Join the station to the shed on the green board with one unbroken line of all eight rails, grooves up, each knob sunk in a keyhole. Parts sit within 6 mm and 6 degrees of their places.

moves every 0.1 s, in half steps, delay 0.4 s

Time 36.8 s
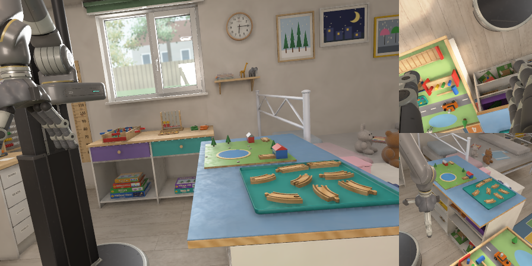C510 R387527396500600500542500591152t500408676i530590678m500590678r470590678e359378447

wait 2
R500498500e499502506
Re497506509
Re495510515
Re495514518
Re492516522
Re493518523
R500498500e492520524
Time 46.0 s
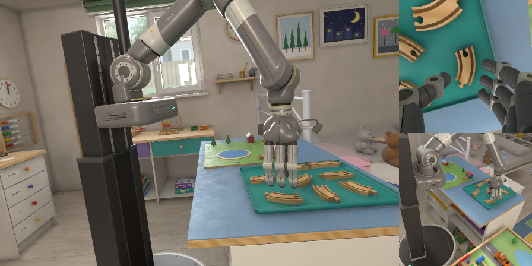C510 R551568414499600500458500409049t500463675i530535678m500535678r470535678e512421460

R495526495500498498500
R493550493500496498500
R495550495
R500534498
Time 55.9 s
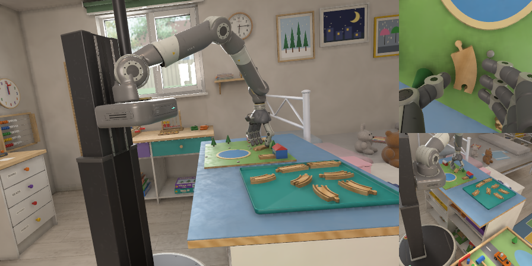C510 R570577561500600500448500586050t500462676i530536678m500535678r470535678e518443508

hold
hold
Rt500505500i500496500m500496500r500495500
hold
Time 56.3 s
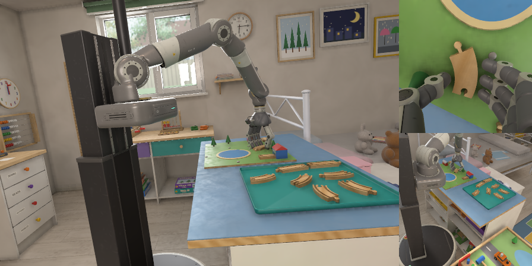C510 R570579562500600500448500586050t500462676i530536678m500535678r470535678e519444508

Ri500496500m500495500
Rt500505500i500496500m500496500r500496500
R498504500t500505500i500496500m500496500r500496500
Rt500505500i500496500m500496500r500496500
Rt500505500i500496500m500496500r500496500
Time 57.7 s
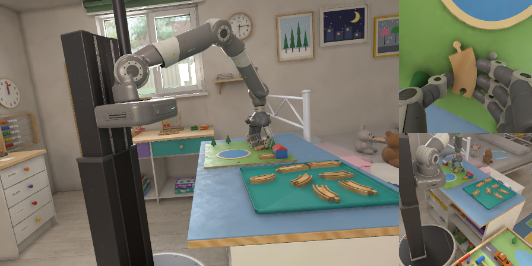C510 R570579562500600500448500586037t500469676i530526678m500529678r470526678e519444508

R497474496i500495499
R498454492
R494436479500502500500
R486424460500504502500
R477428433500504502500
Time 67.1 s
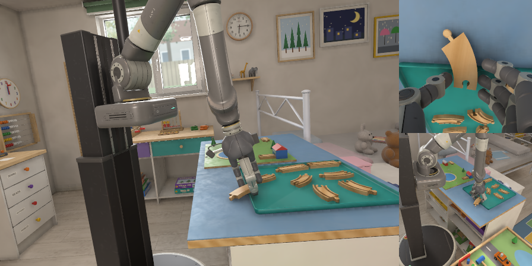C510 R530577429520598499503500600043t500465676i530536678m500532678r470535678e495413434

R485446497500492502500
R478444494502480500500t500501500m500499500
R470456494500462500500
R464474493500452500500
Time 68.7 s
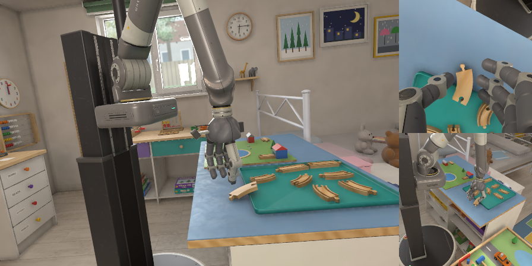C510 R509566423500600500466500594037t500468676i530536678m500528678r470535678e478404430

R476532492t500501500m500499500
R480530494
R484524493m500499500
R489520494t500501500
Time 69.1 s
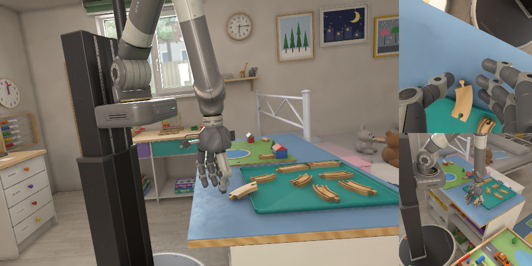C510 R502573420500600500466500594035t500469676i530536678m500527678r470535678e482408427

R493516497m500499500
R496512499
R498506498t500501500m500499500
hold
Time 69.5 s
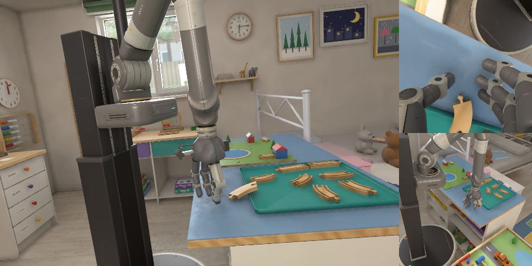C510 R498579419500600500466500594033t500470676i530536678m500526678r470535678e486412425

Rm500499500
Rt500501500
Rt500491500m500510500
hold
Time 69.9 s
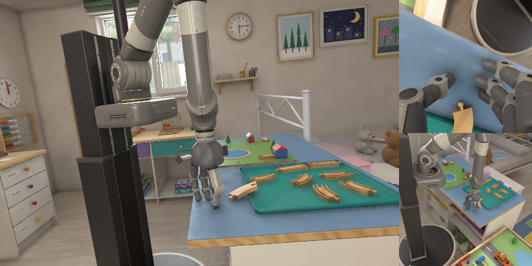C510 R497581418500600500466500594032t500471676i530536678m500526678r470535678e488414425

hold
Rt500497500
hold
hold
R500492500
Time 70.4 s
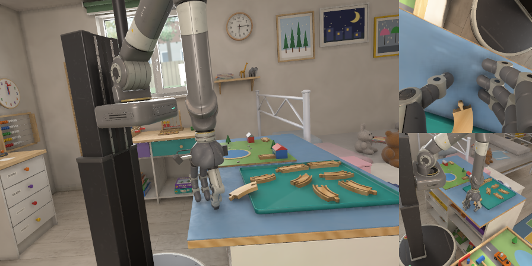C510 R497581418500600500466500594046t500464676i530536678m500533678r470535678e488414425

R500484502
R502476502
R506470501500502500500
R515468501500516500500
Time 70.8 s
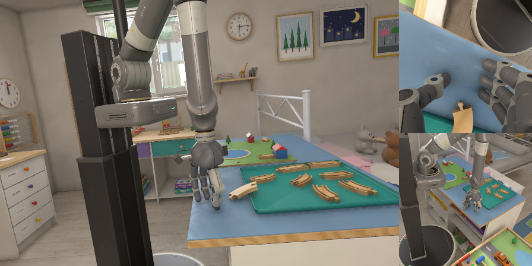C510 R497581418500600500466500594049t500463676i530536678m500535678r470535678e487413425

R519472504500530500500
R517484505500530500500
R513496504502522500500
R513500502502512500500
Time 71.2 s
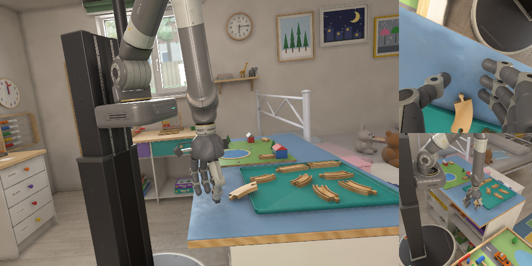C510 R498574419500600500471500596049t500463676i530536678m500535678r470535678e482408427

R513500502500504500500
R509500502
hold
hold
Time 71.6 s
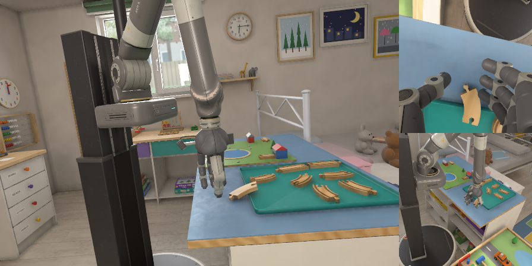C510 R502572419500600500488500599049t500463676i530536678m500535678r470535678e481407428

hold
hold
R511500506500502492500
R527498511499506486500
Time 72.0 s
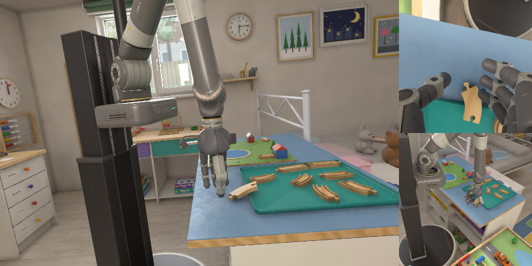C510 R503572420500600500489500599049t500463676i530536678m500535678r470535678e482407428

R550496519499508484500
R574496526501510484500
R583496531501512484500
R579494530501512482500
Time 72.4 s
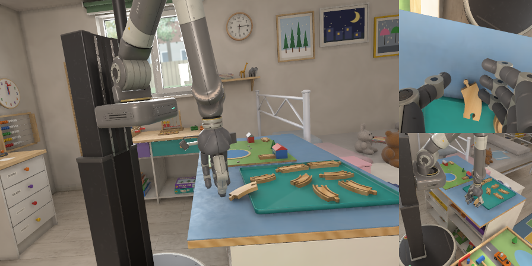C510 R506572421505600500491501600049t500463676i530536678m500535678r470535678e482407429

R557494522501510482500
R535500514501506484500
R517514505502502489500
R511526502501500496500
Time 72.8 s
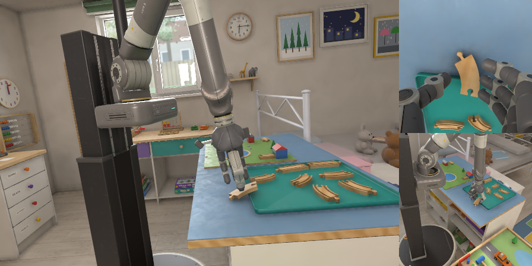C510 R523571427518598499500501600049t500463676i530536678m500535678r470535678e487407434

R508528500
R504522499
R502516498
R502510500e507510493
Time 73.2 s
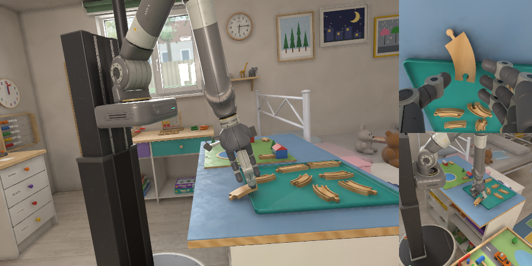C510 R529574429525597499503500600049t500463676i530536678m500535678r470535678e491410434

R504504501
hold
R498500500
hold
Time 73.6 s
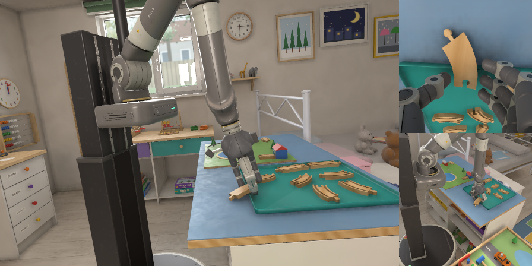C510 R530578429525597499502500600049t500463676i530536678m500535678r470535678e494414432

hold
hold
Rt500501500m500499500
hold
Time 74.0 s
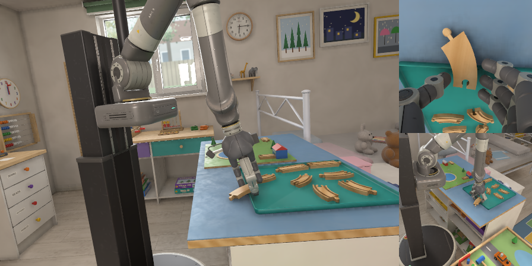C510 R530578429526597499502500600048t500463676i530536678m500535678r470535678e494414432

hold
Rt500501500m500499500
hold
hold
Rt500501500m500499500
hold
hold
Rt500501500m500499500
hold
hold
Rt500501500m500499500
hold
hold
Rt500501500m500499500
hold
hold
Rt500501500m500499500
hold
hold
Rt500501500m500499500
hold
hold
Rt500501500m500499500
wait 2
Rt500501500m500499500
hold
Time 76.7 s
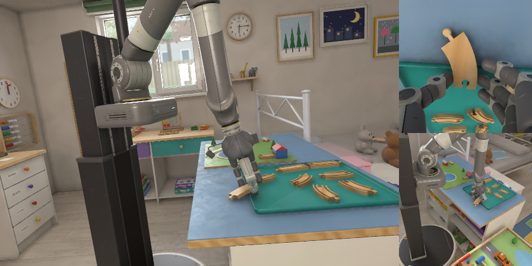C510 R530578429526597499502500600038t500468676i530536678m500530678r470535678e494414432

hold
hold
hold
Rt500502500
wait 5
R502496500499500506500
R502488500501500514500
R502476500501500518500
R500466498501500516500
R492452500501498516500
R487442496499494518500
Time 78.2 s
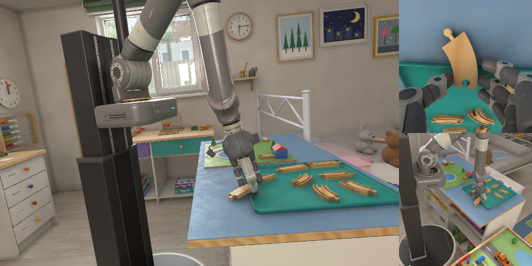C510 R530577429521598499502500600038t500469676i530536678m500530678r470535678e494413434

R476446492498470519500
R466458492499448516500
R462482491500454510500
R466502492501468504500
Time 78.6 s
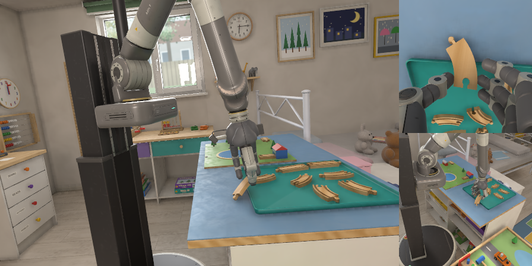C510 R528567428508600500500500600038t500469676i530536678m500530678r470535678e487406437

R483506497500484500500
R496504499500496500500
hold
hold
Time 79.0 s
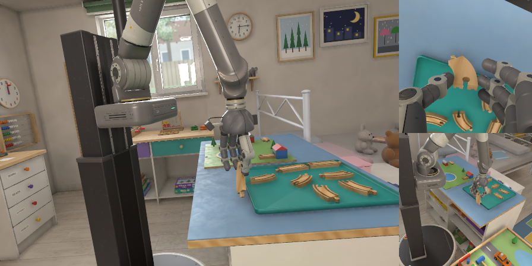C510 R520562427500600500468500595038t500469676i530536678m500530678r470535678e480403435

R496504499
R491510498
R489512496
R487508494
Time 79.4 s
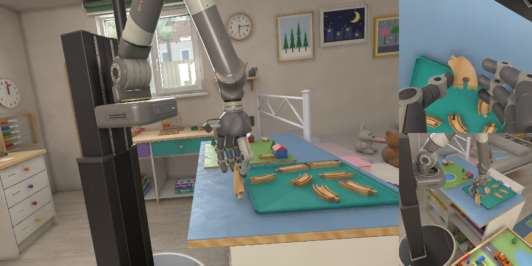C510 R520562427500600500466500594038t500469676i530536678m500530678r470535678e480403434

R478504494
R472502491
R469502488
R467504488
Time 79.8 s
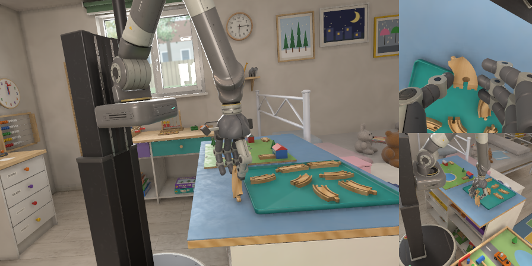C510 R517564426500600500466500594038t500469676i530536678m500530678r470535678e481404433

R465506486
R465510486
R465516488
R467522488
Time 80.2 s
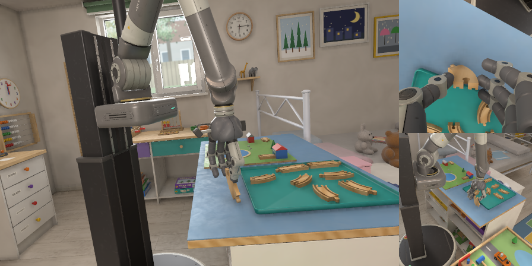C510 R511565423500600500467500594038t500469676i530536678m500530678r470535678e478403432

R469528490
R471532489
R476534492
R480534494
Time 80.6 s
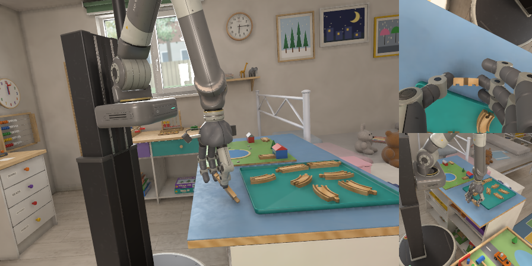C510 R503568421500600500466500594038t500469676i530536678m500530678r470535678e478404429

R485532495
R491526496
R493520497
R496516499
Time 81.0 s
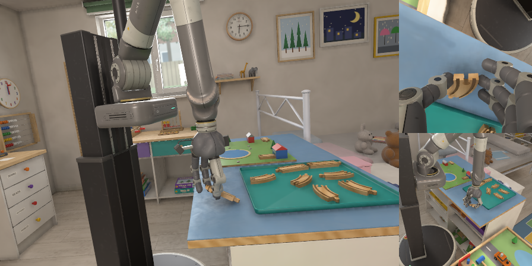C510 R497576419500600500466500594038t500469676i530536678m500530678r470535678e483409426

hold
hold
hold
hold
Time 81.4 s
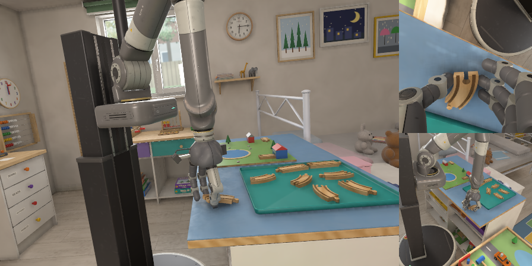C510 R496581418500600500466500594038t500469676i530536678m500530678r470535678e487414424

Rm500499500
Rt500499500i500501500m500501500r500501500
Rt500497500i500503500m500502500r500503500
Rt500496500m500503500
Rt500497500i500501500r500501500
Ri500498500r500498500
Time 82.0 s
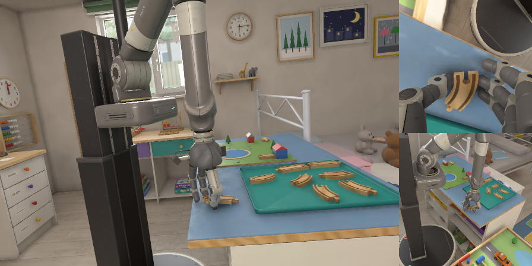C510 R496581418500600500466500594039t500469676i530536678m500530678r470536678e488414425

Rt500497500m500502500
R500494500i500498500m500502500
R500484500
R502474502
R507468503500502500500
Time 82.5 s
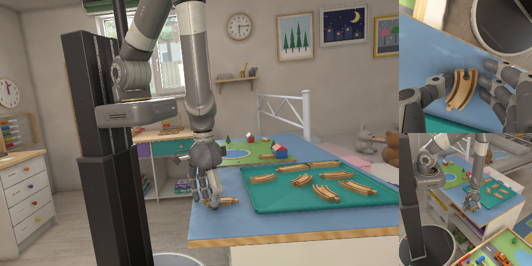C510 R496581418500600500466500594046t500465676i530537678m500533678r470536678e488414425

R515468503500516500500
R521474504500532500500
R519484504500532500500
R513496504500522500500
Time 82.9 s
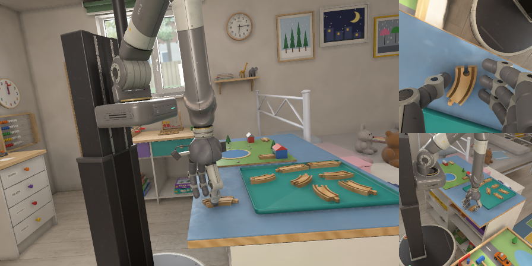C510 R497576418500600500467500594049t500463676i530536678m500535678r470536678e483409426

R513500502500512500500
R513500502
R509500502
hold
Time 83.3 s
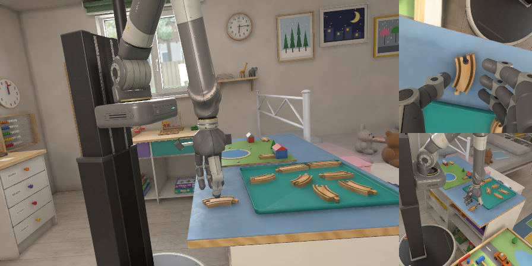C510 R500572419500600500487500599049t500463676i530536678m500535678r470536678e481407428

hold
hold
R500516500500506500500
R500532500500510500500
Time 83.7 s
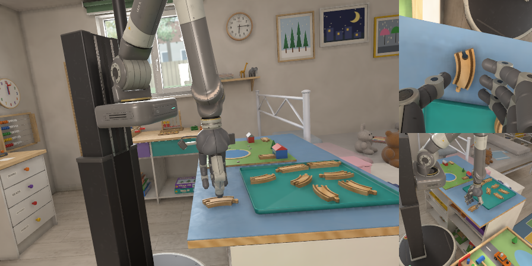C510 R502572419500600500489500599049t500463676i530536678m500535678r470536678e482407429

R502536500
R500530500500502500500
R498524500
R500518500
hold
